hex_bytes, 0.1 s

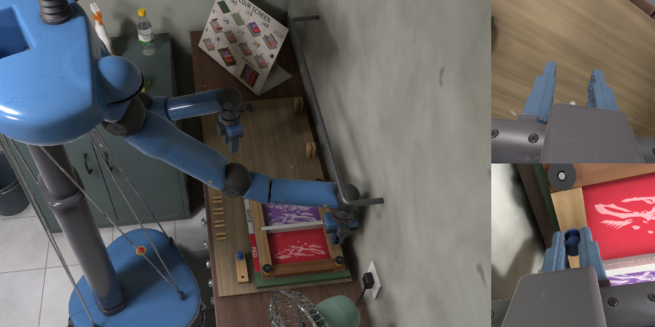R 282 1455 887, 0 100 0, -99 0 -12, 16. L -53 1423 1252, -1 100 0, -45 0 89, 38. Base. Camera 1547, 0 77 63, 100 0 0

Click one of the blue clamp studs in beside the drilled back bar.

800800800800800800FFB80080080080080080098F800800800
